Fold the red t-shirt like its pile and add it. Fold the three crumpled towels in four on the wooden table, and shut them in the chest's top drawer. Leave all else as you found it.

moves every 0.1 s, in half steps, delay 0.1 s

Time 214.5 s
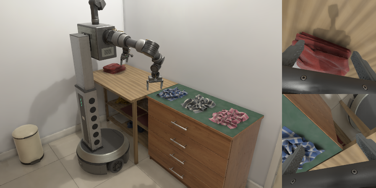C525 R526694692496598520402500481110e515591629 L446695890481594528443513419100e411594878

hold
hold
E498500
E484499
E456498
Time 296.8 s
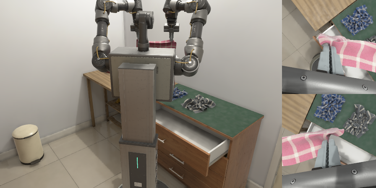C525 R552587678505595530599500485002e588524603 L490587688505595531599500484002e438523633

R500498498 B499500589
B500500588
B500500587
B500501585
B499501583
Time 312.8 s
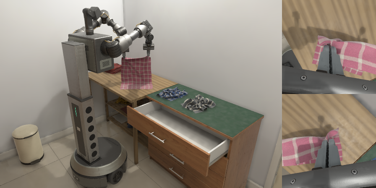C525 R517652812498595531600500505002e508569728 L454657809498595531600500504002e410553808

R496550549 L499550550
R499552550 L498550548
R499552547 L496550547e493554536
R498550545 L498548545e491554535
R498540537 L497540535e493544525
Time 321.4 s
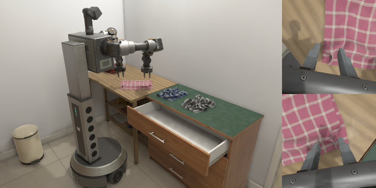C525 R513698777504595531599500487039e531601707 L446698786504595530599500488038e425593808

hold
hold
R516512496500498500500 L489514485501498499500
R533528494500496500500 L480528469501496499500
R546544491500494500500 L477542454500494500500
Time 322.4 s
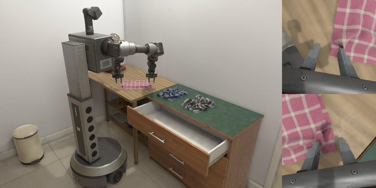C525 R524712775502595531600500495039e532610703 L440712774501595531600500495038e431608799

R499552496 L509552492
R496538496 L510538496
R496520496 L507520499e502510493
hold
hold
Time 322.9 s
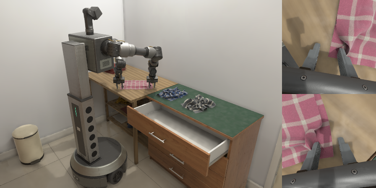C525 R525724774501595531600500498039e530619704 L442724772500595531600500498038e432618795

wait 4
R500500500
hold
R500502500 L500502500
hold
R500502500
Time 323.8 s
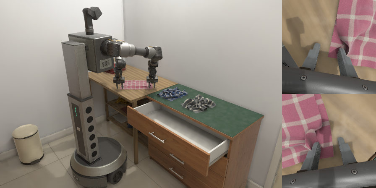C525 R525725774501595531600500498039e530619704 L442724772501595531600500498038e432618794

R500502500 L497502500
R503502497 L496502498
R509502495 L492502497
R515504492 L490502495
R515502492 L487502495
R515502489 L489500497
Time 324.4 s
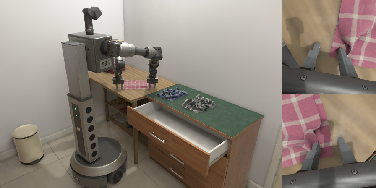C525 R526725773500595531600500498039e530619703 L441725772501595531600500498038e432619794

R516502491 L490500495
R516502491 L490502495
R515502492 L490502495
R510502493
hold
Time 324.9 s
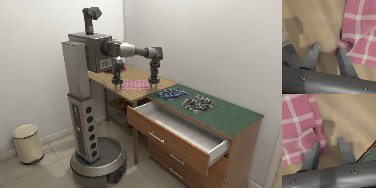C525 R529725771500595531600500498039e531619701 L438725770501595531600500497038e432619794

hold
hold
hold
R501474499 L499474501
R501448499 L499448501
R500442503500508500500 L500442500
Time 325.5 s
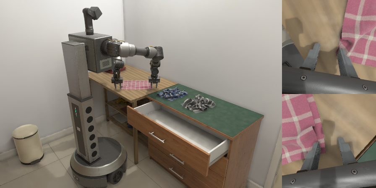C525 R530721770501595531600500498039e532618700 L438722770501595531600500498038e432618794

R497456500499518501500 L497454500499498499500
R493468501499528501500 L498470504497498500500
R489478499497534503500 L498478510496498501500
R483486499497538503500 L498486513496498501500
R479486498497538503500 L497486514494498500500
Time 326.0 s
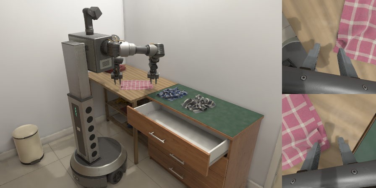C525 R528712770506596529597501477039e533611699 L438712771500596529600500499038e431610798

R472486496497538503500 L495486518
R468488497497536503500 L495488521496498498500
R463490498497536503500 L495490524494498500500
R461492495497536503500 L495490527
R458492495497538503500 L494490529496498501500
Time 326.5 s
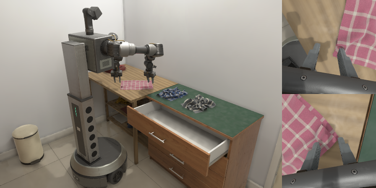C525 R521709770512596524584503446039e532612703 L436709777500597525600500500038e427606806

R455492495496538501500e481496536 L494492529496498501500
R453492496496538501500 L494492529494498500500
R451494496497538503500 L493494531
R451496496497538503500 L494494532496498498500e472486528
R452496495497538503500 L497494532496498501500e473484527
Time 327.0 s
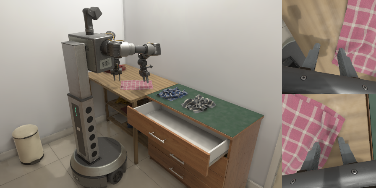C525 R509707768517597516561503421039e527612711 L435707784500598521600500502038e419603814

R451496496496538504500 L499494531496498501500
R451496496496536504500e470496541 L500496530494498500500
R452498498497536503500e468488542 L500498530
R453496499499538501500e465482545 L500498530496498498500
R455498498497538503500e464482544 L502498526497498500500
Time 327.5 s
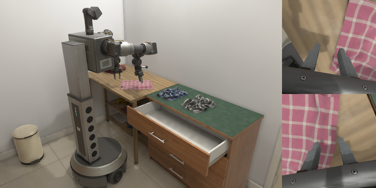C525 R496706768519598508532502405039e520612721 L435706792499598517600500503038e412600821

R459500497497538503500e467482538 L505498523496498501500
R463498498498538504500e469480534 L507498523496500501500
R467500500498536504500e470480533 L508500520496500498500
R480500502499522501500 L505500512
hold
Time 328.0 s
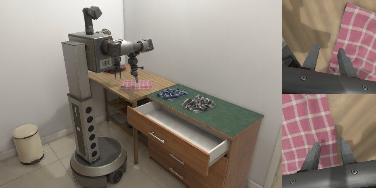C525 R487706767517598501500500400039e512607730 L436706798500599514600500505038e407599825

R499498499
hold
hold
hold
R486500502501516501500 L502502509499500501500
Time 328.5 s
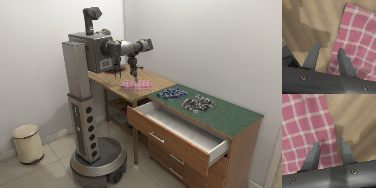C525 R486706767517598500499500400039e511607731 L436706798500599514600500505038e406599826

R474500502503530503500e487498512 L506502516497500500500
R467502503504538504500e481490518 L509500519497500500500
R467502503503538503500 L509500519497500500500
R467500503503538503500 L509502519497500500500
R467502503503536503500 L512502519497500500500
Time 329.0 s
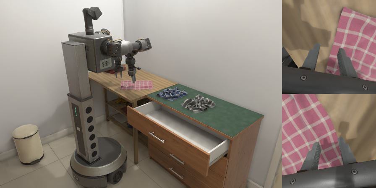C525 R479707768515599498472502404039e507606734 L438706802499599512600500505038e404599827

R467502503504536504500e485504511 L512502519497502500500
R467504503504538504500e481496515 L512502519497502500500
R470502503503538503500e484498512 L509502519497500500500
R470504503503538503500e487508509 L509502519496500498500
R469504504503536503500 L510504520496500498500
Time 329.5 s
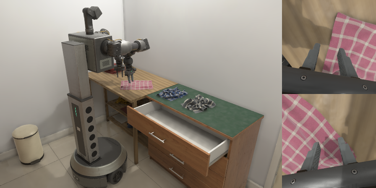C525 R471707769511599496442504419039e503607737 L441707807499600509600500504038e403599828

R470504506503536503500 L513504520497502500500
R471504504504536504500 L512504519497502500500
R470506503504538504500e490504507 L511504517497500500500
R470508503503538503500e485494511 L512506519497500500500
R471506507503536503500e483502511 L512506519497500500500
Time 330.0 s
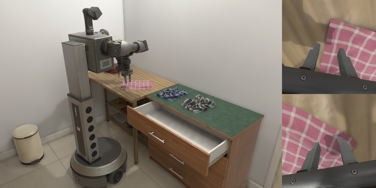C525 R464709770507600497418503442039e501611739 L444708812500600506600500503038e401600829

R471506507503536503500e491512502 L512506519497500500500
R473508506503536503500 L512508519497500500500
R473510506506538503500 L513510518497502500500e494524503
R473508506506538503500 L513508520496502498500
R473508506503536503500 L510510520497500500500
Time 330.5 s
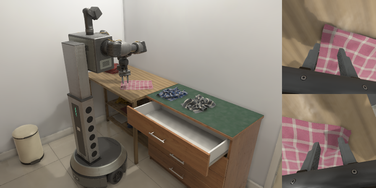C525 R456711771503600498404502473039e497614740 L447710817500600503600500502038e401603829

R474508507503536503500 L513510520497500500500
R480508505503528503500 L511508515497500500500
R487506504503520503500 L508506509
R494504503501510501500 L504502504
hold
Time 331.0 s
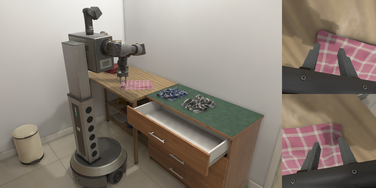C525 R451713773500600500400500497039e495618740 L450712821500600500600500502038e401606829

hold
hold
R501514499500500500503 L501516499500500500503
R502530496 L501532499
R502540496 L503542497
R501540499 L503540500500500500504
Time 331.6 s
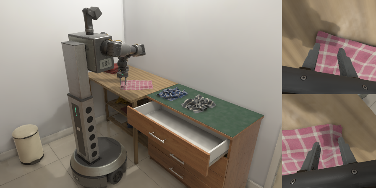C525 R451716773500600500400500498039e495621740 L450715821500600500600500502038e402608828

R501538499 L503540500
R502536496 L501538499
R500522497 L501524499
R500508500
L500500500
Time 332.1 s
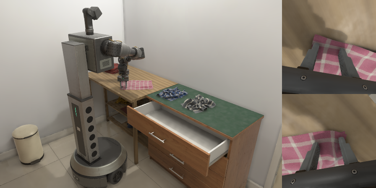C525 R452725772500600500400500498042e493627739 L451725821500600500600500502042e404615825

hold
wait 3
R500502500 L500502500
R500504500 L500504500
R499506499 L500506500
R500506500 L500506500
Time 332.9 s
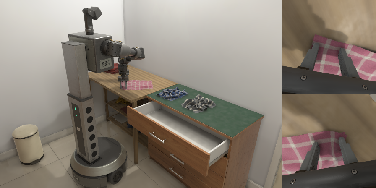C525 R452725772500600500400500498041e493627739 L451725821500600500600500502042e404616825

R500506500 L500506500
L500508500
hold
hold
R501506499500500500495 L500506500499500499494
R504506499 L504506499
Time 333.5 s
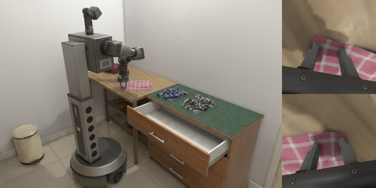C525 R452725772500600500400500498041e493628739 L451726821500600500600500502042e404616825

R508506500500500500490 L508506500499500499490
R511506501 L510506499
R513506499500500500493 L511506501500500500492
R513506499 L511508501
R513506499499500499493 L510508502500500500493
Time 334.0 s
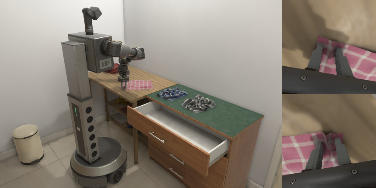C525 R453725772500600500400500498026e494628738 L452726821500600500600500502025e405617824

R514506501 L508506500
R513506502499500499494 L508506500500500500494
R513506502 L511508501
R511506501500502500493 L511508501499500499493
R513506499500502500493 L510506499499500499493
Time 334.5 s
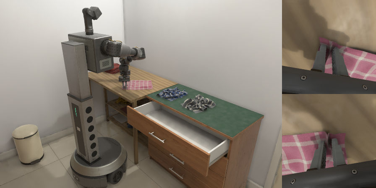C525 R455725772500600500400500497014e495627738 L454726821499600500600501502014e407617823

R510508499 L508506500
hold
R506506500 L503508500
hold
hold
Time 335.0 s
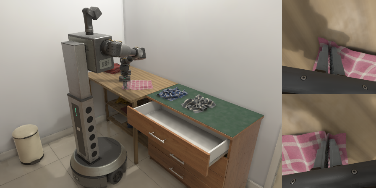C525 R456725772500600500400500498005e496627737 L455726821500600500600500502006e408617822

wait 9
R501502501500500500500 L501502501
hold
R501502501500500500495 L501502501500500500495
hold
hold
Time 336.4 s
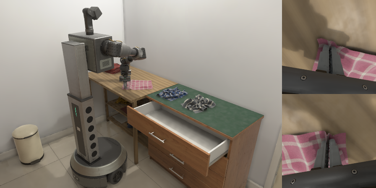C525 R456725773500600500400500498004e496627737 L456725821500600499600500502002e408617822

hold
R500500500 L500500500
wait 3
R500502500500500500510 L500502500500500500510
R501506499500500500507 L500506500500500500507
R503508497 L500508500
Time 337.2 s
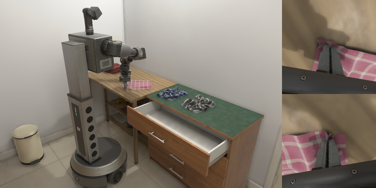C525 R456725773500600500400500498007e496627737 L456725821500600499600500502002e408617822

L499508499
R501508499499500499497
hold
R503506500500500500505
hold
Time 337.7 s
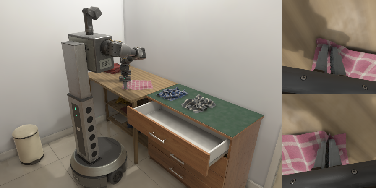C525 R456725772500600500400500498005e496627737 L456726821500600500600500502008e408617822

R503508500500500500495 L499508499500500500495
hold
hold
hold
hold
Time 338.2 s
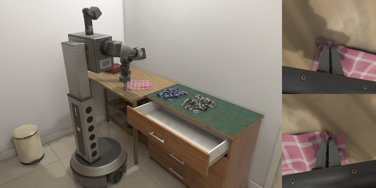C525 R456725772500600500400500498003e496627737 L456726821500600500600500502002e408617822

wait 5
R504494499 L503496500
R507482499 L506484500
R507474502 L506472500
R506470500 L504468499
R504468499 L504466499
